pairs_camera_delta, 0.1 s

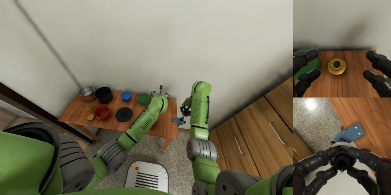R 299 108 732, 0 62 78, -77 -50 39, 16, tips 19 -16 147, 18 16 147, -18 16 147, -18 -16 146. L 104 -17 755, 16 -23 96, 98 16 -13, 74, tips 18 45 147, 18 -45 146, -18 -45 146, -18 45 146. Base. Head 9 52. Camera 1592, 0 -62 -78

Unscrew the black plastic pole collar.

R: position x=+0 y=+0 z=+0 rotation rx=+0.0 ry=+17.0 rz=+21.6 grip=+1 thumb thumb_x=+0 thumb_y=+0 thumb_z=+0 index index_x=+0 index_y=+0 index_z=+0 middle middle_x=+0 middle_y=+0 middle_z=+0 ring ring_x=+0 ring_y=+0 ring_z=+0 | L: position x=+0 y=+1 z=+0 grip=+1 thumb thumb_x=+0 thumb_y=+1 thumb_z=+0 index index_x=+0 index_y=+0 index_z=+0 middle middle_x=+0 middle_y=+0 middle_z=+0 ring ring_x=+0 ring_y=+0 ring_z=+0 | base forward=+0 left=+0 turn_left=+0.0 | head pan=-0.1 tilt=+0.0
